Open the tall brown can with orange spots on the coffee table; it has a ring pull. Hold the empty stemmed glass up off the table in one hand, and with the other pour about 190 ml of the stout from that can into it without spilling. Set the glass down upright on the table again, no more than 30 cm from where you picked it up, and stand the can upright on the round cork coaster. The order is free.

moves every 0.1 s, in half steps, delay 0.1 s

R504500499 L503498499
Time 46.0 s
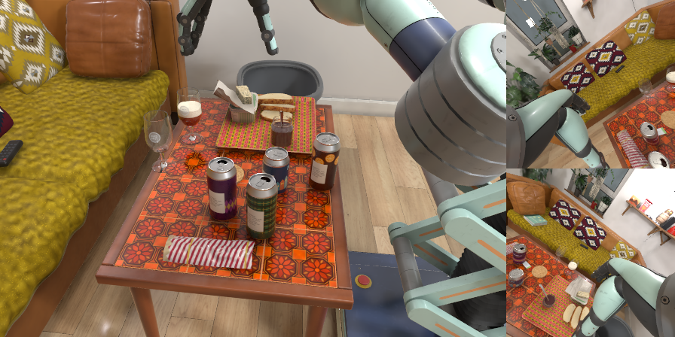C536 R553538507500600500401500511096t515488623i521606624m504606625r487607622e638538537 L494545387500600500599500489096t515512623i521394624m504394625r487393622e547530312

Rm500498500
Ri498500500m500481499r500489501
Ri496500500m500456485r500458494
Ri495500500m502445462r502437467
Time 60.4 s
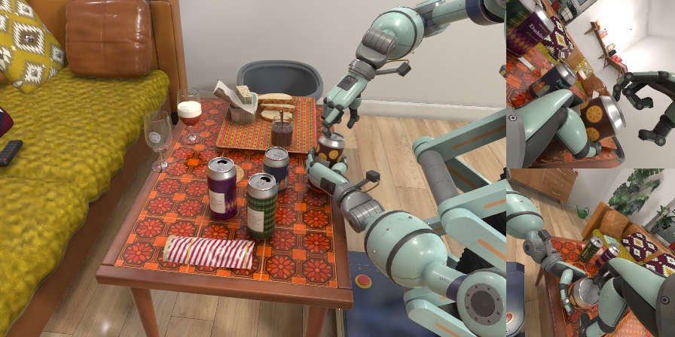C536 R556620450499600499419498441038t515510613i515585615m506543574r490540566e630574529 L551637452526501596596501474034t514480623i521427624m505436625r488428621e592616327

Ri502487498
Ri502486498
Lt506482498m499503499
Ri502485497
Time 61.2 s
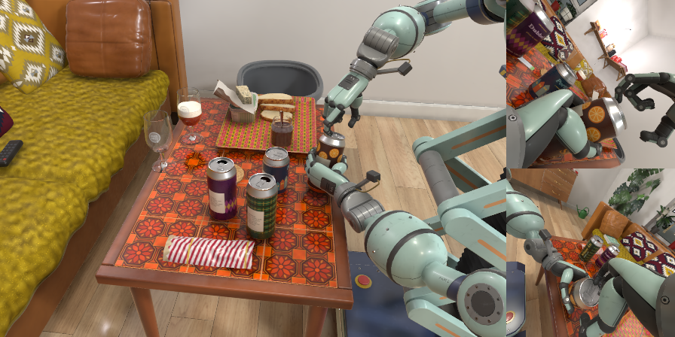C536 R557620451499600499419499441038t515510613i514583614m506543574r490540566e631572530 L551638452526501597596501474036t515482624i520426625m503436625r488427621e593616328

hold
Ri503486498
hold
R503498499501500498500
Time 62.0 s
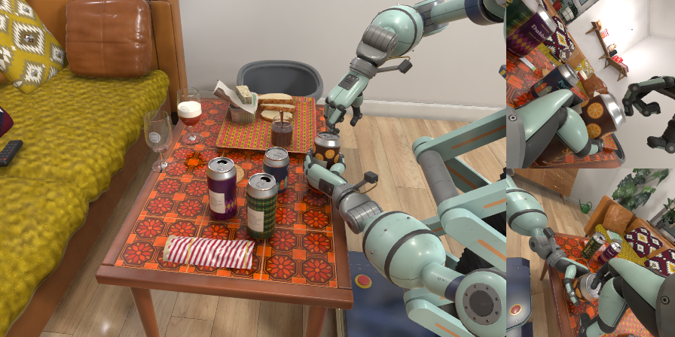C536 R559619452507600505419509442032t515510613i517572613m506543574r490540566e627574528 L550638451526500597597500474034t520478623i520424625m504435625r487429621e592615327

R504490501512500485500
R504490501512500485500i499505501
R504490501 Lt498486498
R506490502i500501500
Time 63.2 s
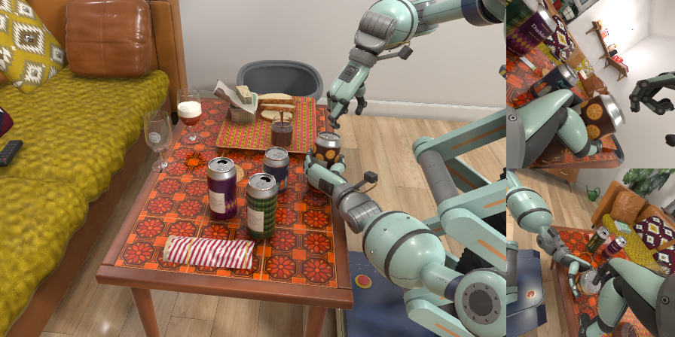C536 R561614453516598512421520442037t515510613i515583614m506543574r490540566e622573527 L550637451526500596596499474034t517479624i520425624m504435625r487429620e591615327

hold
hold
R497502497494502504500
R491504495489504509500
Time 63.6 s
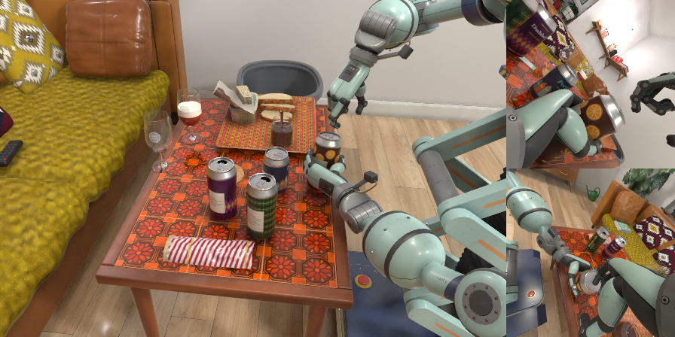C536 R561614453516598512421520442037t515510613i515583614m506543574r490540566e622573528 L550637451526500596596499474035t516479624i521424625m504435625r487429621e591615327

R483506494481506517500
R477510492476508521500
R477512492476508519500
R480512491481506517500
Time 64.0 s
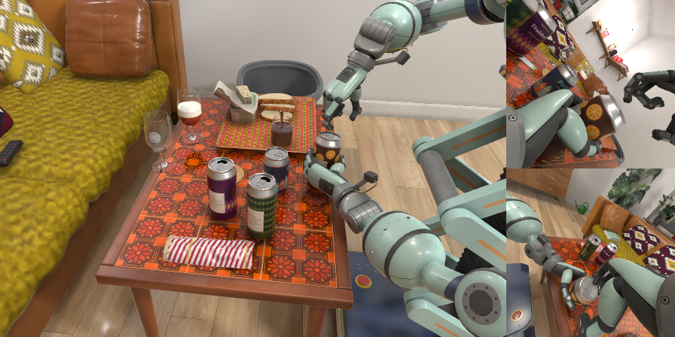C536 R556616451505600496417502445037t515510613i515583614m506543574r490540566e628572529 L550637451526500596596499474035t516479624i521424625m504435625r487429621e591615327

R486510491489504513500
R492506493493502508500
R497502497
hold
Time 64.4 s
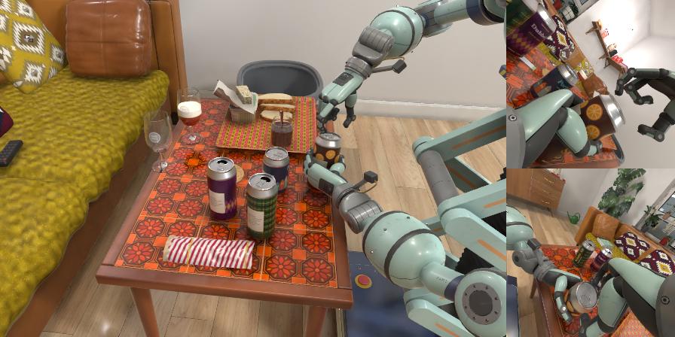C536 R553618449497599488416491447037t515510613i515583614m506543574r490540566e632573529 L550637451526500596596499474035t516479624i521424625m504435625r487429621e591615327

Lt498485498r500501500
hold
hold
R504504499
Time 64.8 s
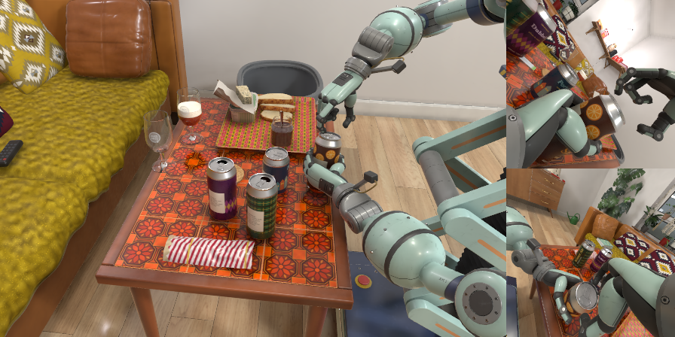C536 R552618449497599488416491447037t515510613i515583614m506543574r490540566e632573529 L550637451526500596596499474035t515479624i521424625m504435625r487428621e591615327

R505506498
R505508498
R503506499
R503504499
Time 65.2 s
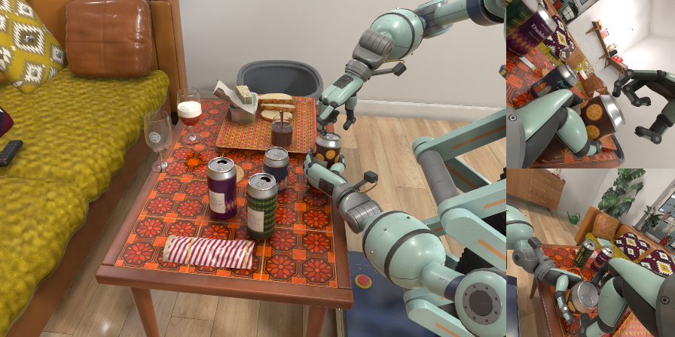C536 R553620449497599488416491447037t515510613i515583614m506543574r490540566e632574529 L550637451526500596596499474035t515479624i521424625m504435625r487428621e591615327

R503504499
R503504499
R501502498
R501504498
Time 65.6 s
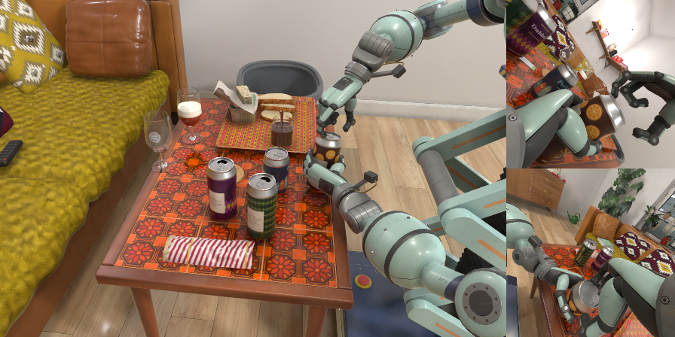C536 R553621449497599488416491447037t515510613i515582614m506543574r490540566e632575528 L550637451526500596596499474035t515479624i521424625m504435625r487428621e591615327

Lt498485497m500506497r501501500
R504498501 L503498499
hold
L502498501
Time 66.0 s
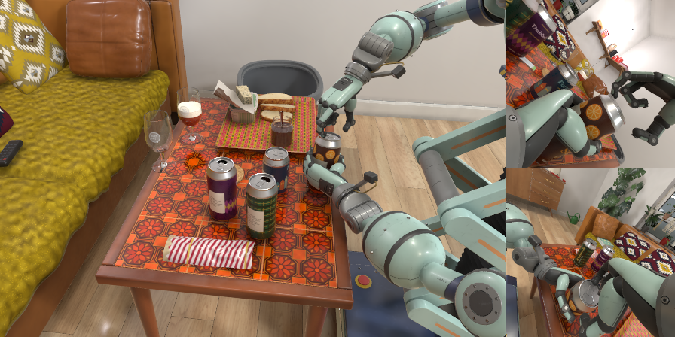C536 R553621449497599488416491447037t515510613i515582614m506543574r490540566e632575528 L550637451526500596596499474034t515479624i521424625m504435625r488428621e591615327

hold
hold
hold
hold
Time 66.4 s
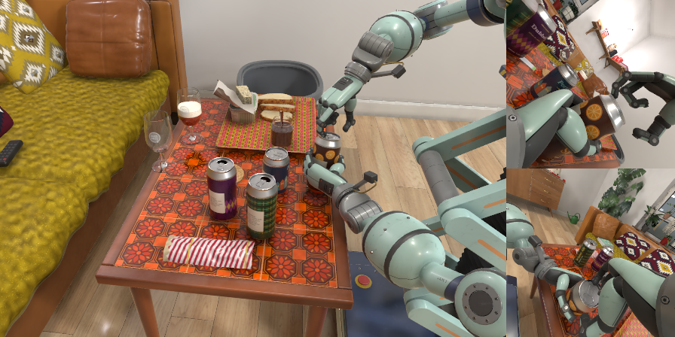C536 R553621449497599488416491447037t515510613i515583614m506543574r490540566e632575529 L550637451526500596596499474034t515478624i521424625m504435625r488428621e591615327

R504502501
R506504502
R506506502
R506506502
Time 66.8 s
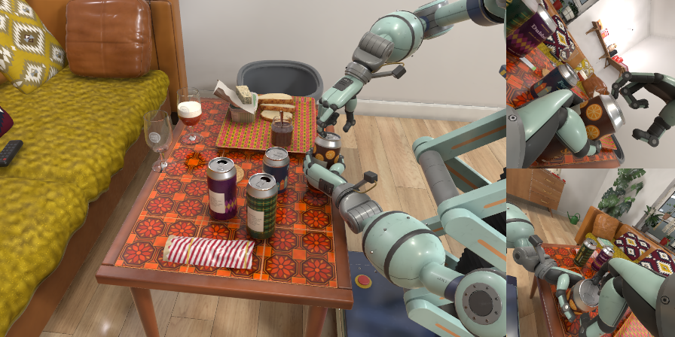C536 R553621449496599488416490447037t515510613i515583614m506543574r490540566e633575529 L550637451526500596596499474034t515478624i521424625m504435625r488428621e591615327

R507504505
R509502505i499500501
R508504503
R508504503
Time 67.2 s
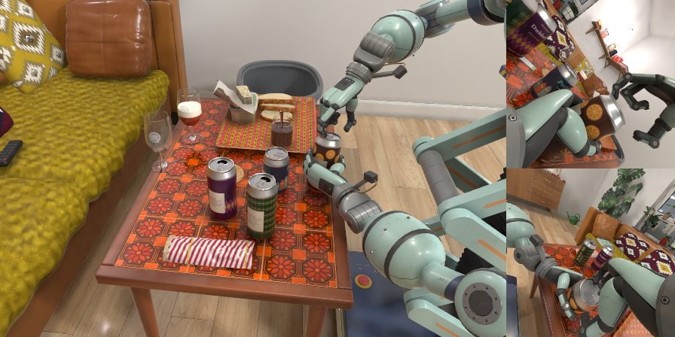C536 R554621450496599488416490447038t515510613i515584614m506543574r490540566e633574529 L550637451526500596596500474034t515479624i521424625m504435624r488427621e591615327

R508504503
R507504505
Ri501497500
R506504502i501496500 Lt500486498r499501500
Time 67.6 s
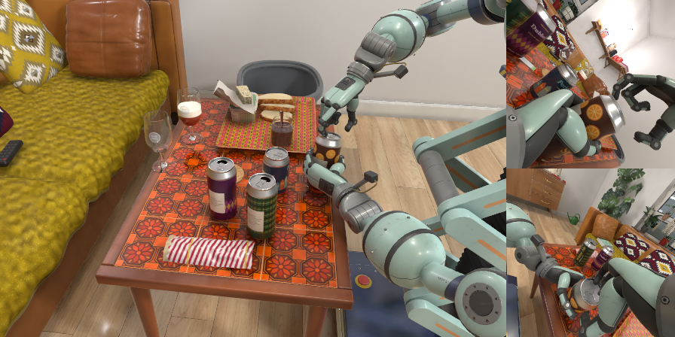C536 R554621450496599488416490447039t515510613i514585615m506543574r490540566e634573530 L550637451526500596596500474034t515479624i521424625m504435624r488427621e591615327

hold
Ri501495500
hold
R507504505504500495500i501494500
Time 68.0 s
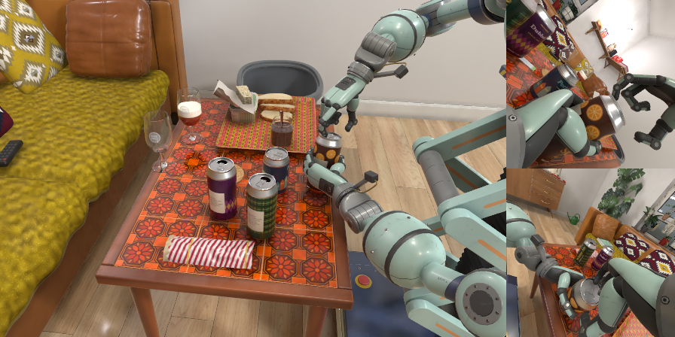C536 R554621450496599488416490447039t515510613i515585615m506543574r490540566e634573530 L550637451526500596596500474035t514479624i521424625m504435624r488427621e592615327

R509502505505500491500
R509502505506500489500
R509504505508500490500i501493499
R511504506508500490500i501492499 Lt502485497
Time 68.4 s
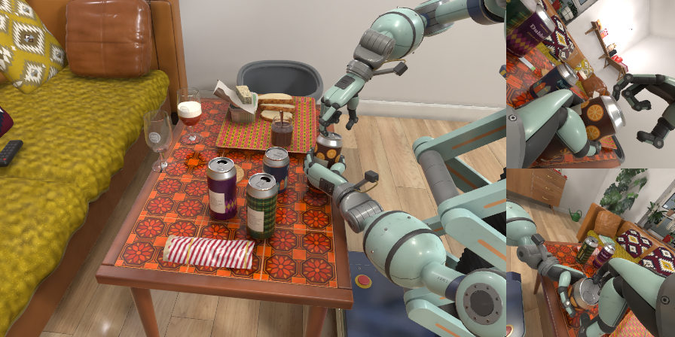C536 R555620451500600491415495447039t515510613i515586615m506543574r490540566e633573529 L550637451526501596596500474035t514479624i521424625m504435624r488427621e592615327

R513506505506498489500i501491499
R511506504506498489500
R511506506508500490500i501490499
R511506506i501489499
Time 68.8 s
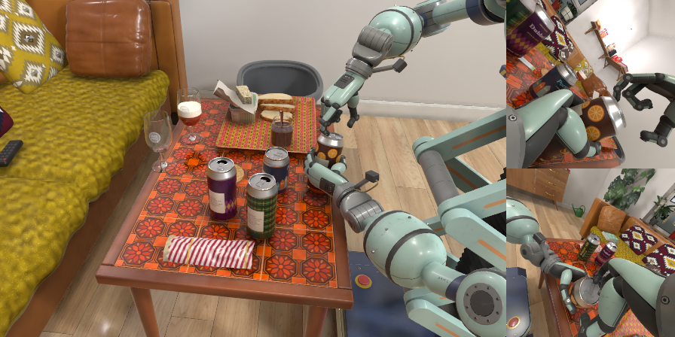C536 R556620451506600495416502446039t515510613i515586614m506543574r490540566e630573529 L551637452526501596596500474034t514480623i521425625m504436624r488427621e592616327

Ri501488499
Ri501488499
Ri502487499
R502500501501500498500i502487499 Lt504484498i500503500m501504499
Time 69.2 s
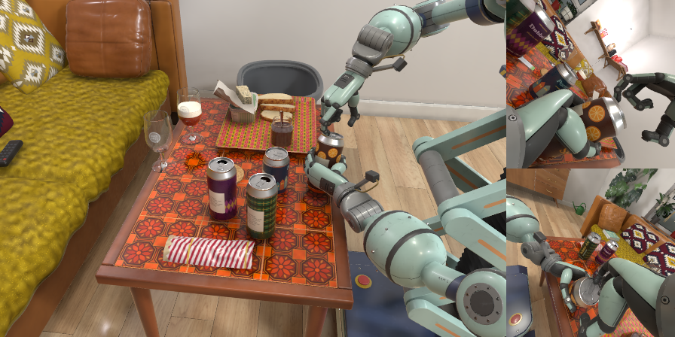C536 R556620451506600496416503446039t515510613i514585614m506543574r490540566e630573529 L551637452526501596596501474035t514480623i521426625m504436624r488426621e592616327

R506502502502500494500i502487499
R511504504506500489500
R509500503508500490500i500504501 Lt500485497i500506499m500505498
R506496502507500492500i499509501
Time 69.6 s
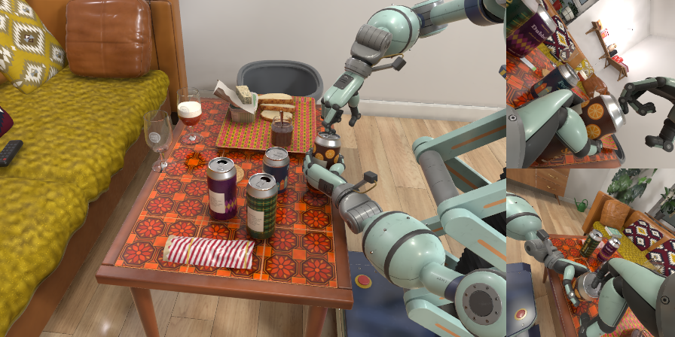C536 R557620452511599498416508446032t515510613i516573613m506543574r490540566e629574529 L550638451526500597597500474035t517479624i521424625m504435625r487427621e591615327

R504494501505500491500i499509501
R504494501505498491500
R504494501505498493500
R502494501505500493500
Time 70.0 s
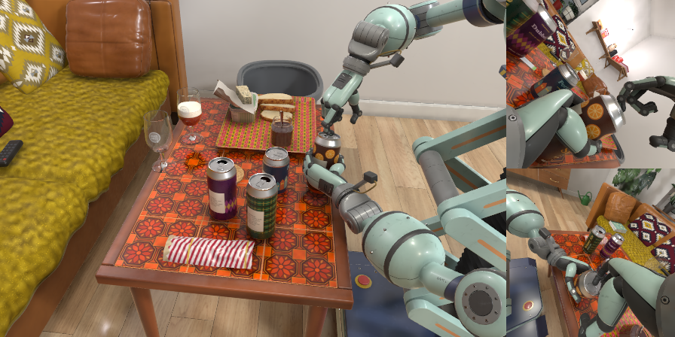C536 R558619452517598502417516446037t515510613i515582614m506543574r490540566e625575527 L550637451526500596596499474033t516478623i521424624m504435625r487427621e591615327

hold
hold
hold
R501496503495498509500 Lt499487498m500506498
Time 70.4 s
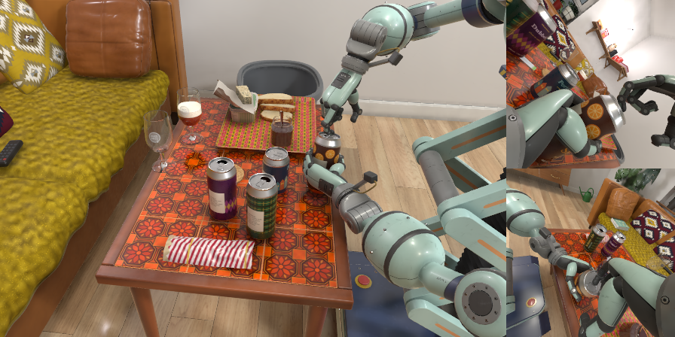C536 R558619453520598504418519446037t515511613i515583614m506543574r490540566e623575527 L550637451526500596596499474033t516478623i521424624m504435625r487427621e591615327

R499496504490498516500
R496496501485498524500
R491500495479500529500
R488504492478502533500
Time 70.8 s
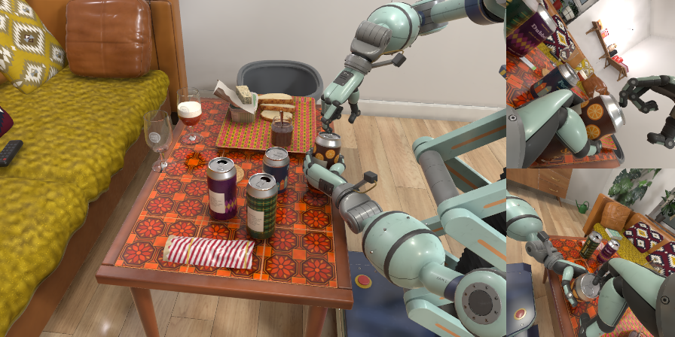C536 R556618452506600495417503444037t515510613i515583614m506543574r490540566e629572529 L550637451526500596596499474034t516478623i521424624m504435625r487427621e591615327

R487508489478502533500
R491508490483502526500
R496508494487502519500
hold
